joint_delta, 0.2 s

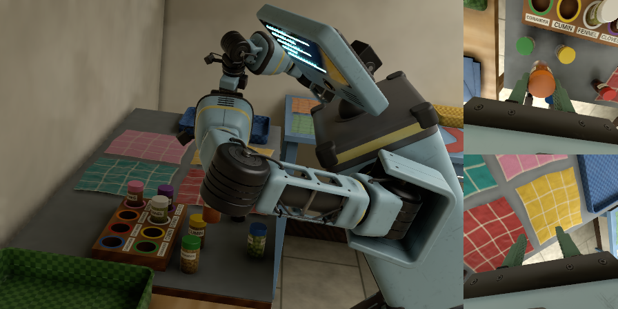R joints 157 70 -105 109 -91 115 -136, 448 -461 230, 2 -35 -94, -18 -92 34, 54. L joints 136 31 -86 115 -74 95 -95, 420 94 172, 1 0 -100, -1 -100 0, 41. Torso joints 338. Base. Camera 328 1273 720, 5 -93 -35, -99 -9 11

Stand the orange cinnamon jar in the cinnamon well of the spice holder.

R500500500501500500500500 L489451495401477507449495 B500500500
